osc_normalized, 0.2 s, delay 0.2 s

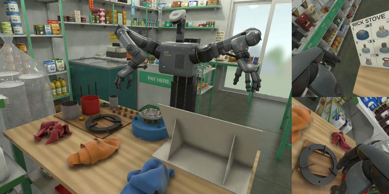R 558 -126 241, -7 -14 -99, 90 -43 0, 36, tips 16 20 124, 26 73 125, 6 73 125, -13 40 66. L 399 522 332, 0 0 -100, -70 -71 0, 96, tips 17 13 122, 29 -106 123, 6 -107 125, -18 -107 121. Camera 1417 636 579, -78 -53 -33, -57 82 2

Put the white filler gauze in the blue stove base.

[0.050, -0.284, 0.061, -0.001, -0.006, -0.129, 0.24, 0.000, 0.000, 0.000, 0.000, 0.000, 0.000, 0.000, 0.000, 0.000, 0.000, 0.000, 0.000, 0.000, 0.000, 0.000, 0.000, 0.000, 0.000, -1.00, 0.000, 0.000, 0.000, 0.000, 0.000, 0.000, 0.000, 0.000, 0.000, 0.000, 0.000, 0.000]
